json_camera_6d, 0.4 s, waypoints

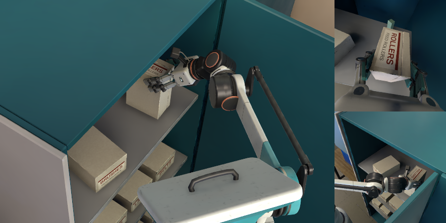R -29 -112 1770, -71 8 70, 50 -64 58, 79. Camera 1453, 7 -64 -76
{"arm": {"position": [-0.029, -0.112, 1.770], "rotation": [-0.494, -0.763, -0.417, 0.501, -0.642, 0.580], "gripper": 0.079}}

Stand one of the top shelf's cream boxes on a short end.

{"arm": {"position": [-0.030, -0.106, 1.778], "rotation": [-0.489, -0.769, -0.412, 0.500, -0.634, 0.590], "gripper": 0.076}}
